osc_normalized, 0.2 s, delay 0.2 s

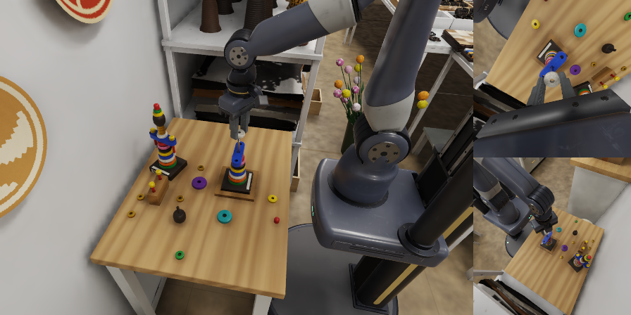R 407 -13 217, 0 0 -100, 50 87 0, 30. Base. Camera 310 577 677, 12 -72 -68, -98 -19 2

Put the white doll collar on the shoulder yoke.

[-0.004, 0.003, -0.087, 0.000, 0.000, 0.000, 0.62, 0.000, 0.000, 0.000]
